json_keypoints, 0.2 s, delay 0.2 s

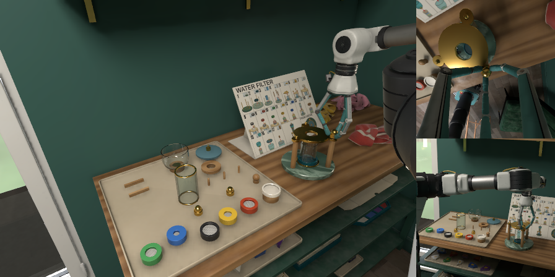R 40 -707 156, 0 1 -100, -100 8 0, 20, tips 0 -15 198, 15 9 199, -15 8 199. Base. Camera 197 157 575, 28 -84 -47, -95 -29 -6
{"arm": {"points": [39.2, -707.2, 275.8, 59.6, -708.1, 155.8, 19.6, -704.9, 155.7], "thumb": [0.0, -14.9, 197.5], "index": [14.8, 8.9, 198.6], "middle": [-14.9, 8.5, 198.7]}, "base": [0.0, 0.0, 0.000]}

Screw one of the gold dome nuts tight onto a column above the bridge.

{"arm": {"points": [38.6, -707.8, 276.4, 45.3, -718.8, 156.4, 33.0, -696.3, 156.4], "thumb": [0.0, 3.6, 190.7], "index": [-12.7, -6.7, 186.6], "middle": [12.1, -7.6, 185.7]}, "base": [0.0, 0.1, 0.000]}
